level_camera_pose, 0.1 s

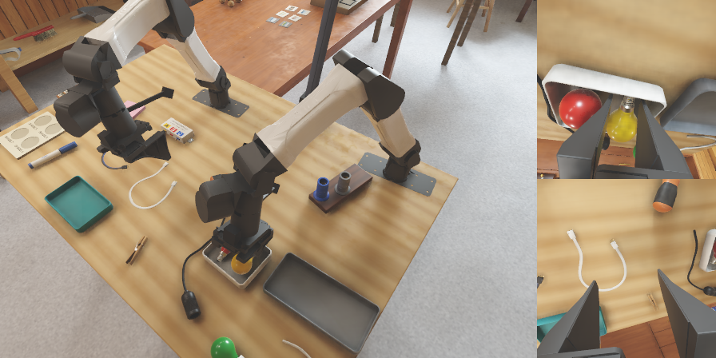R -285 569 566, 18 97 -15, 82 -23 -52, 75. L -56 673 361, -16 94 -30, 82 -4 -57, 34. Camera 696, -2 77 64, 100 3 0
R429642391518597485582477448075 L486668340484594470582496443034

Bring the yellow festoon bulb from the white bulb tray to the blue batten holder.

L486669340
